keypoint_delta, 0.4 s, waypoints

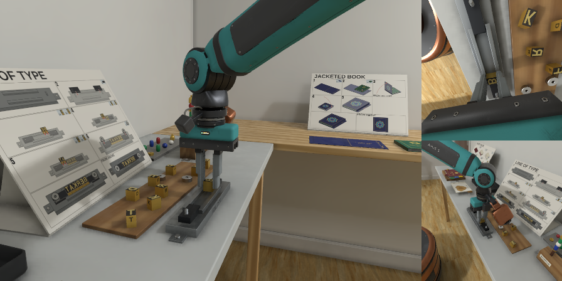R -1 220 593, 1 100 0, -95 1 30, 21. Camera 262, 0 22 98, 100 -1 0

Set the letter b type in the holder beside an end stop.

R501504500478501508518500494
